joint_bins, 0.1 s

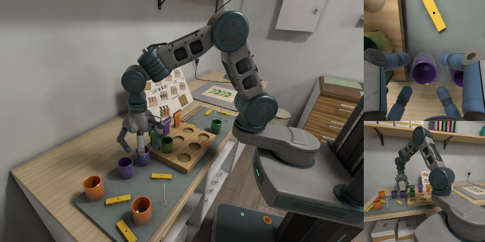R joints 6 -25 25 100 0 55 -7, 600 111 89, -1 0 -100, 90 43 -1, 74, tips 0 -46 157, 47 0 157, 0 47 157, -47 0 157. Torso joints 572. Camera 357 580 520, 17 -84 -52, -97 -23 5

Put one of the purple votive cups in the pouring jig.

128 128 132 129 128 123 128 106 128 131 128 126 128 128 128 126 128 130 128 128 128
